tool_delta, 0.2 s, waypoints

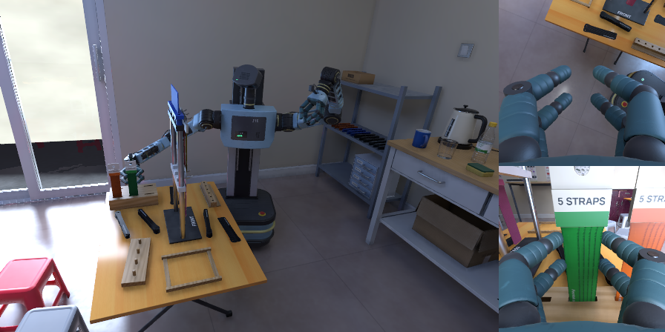R -538 694 1333, 34 -2 -94, -94 0 -34, 38, tips 18 -27 131, 19 27 131, -19 27 131, -19 -27 131. L 279 330 1298, -41 84 -36, -66 0 75, 22, tips 19 19 131, 19 -19 131, -19 -20 131, -19 19 130. Base. Camera 1303, 3 40 91, 100 -6 0

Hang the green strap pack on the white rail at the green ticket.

R500500500500500500482t500526490i500463483m500463483r500537483 L500500500500500500501t500500500i500499500m500500500r500500500 B500500500
